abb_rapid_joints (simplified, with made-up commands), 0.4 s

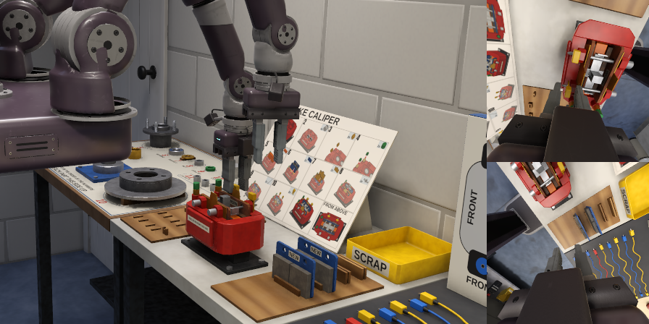R joints 0 19 23 112 0 26 -70, 394 -190 256, -1 0 -100, 94 -34 -1, 28. L joints -23 56 10 90 -1 24 -66, 462 21 134, 0 0 -100, -100 0 0, 28. Torso joints 850. Base. Camera -314 -1185 557, 53 81 -25, 84 -54 4
T_ROB_R: MoveAbsJ [0.1,19.3,23.3,112.1,0.2,25.6,-70.2], v10, fine, tool0;
T_ROB_R: g_MoveTo 27.5;
T_ROB_L: MoveAbsJ [-22.9,55.7,9.6,90.3,-0.7,24.3,-66.4], v10, fine, tool0;
T_ROB_L: g_MoveTo 27.6;
Set_torso [849.6];
Set_base [0.0,0.0,0.0];

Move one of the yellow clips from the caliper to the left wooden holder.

T_ROB_L: MoveAbsJ [-22.6,55.7,9.7,90.4,0.2,24.0,-67.5], v10, fine, tool0;
T_ROB_L: g_MoveTo 1.0;
Set_base [-0.2,0.0,0.0];
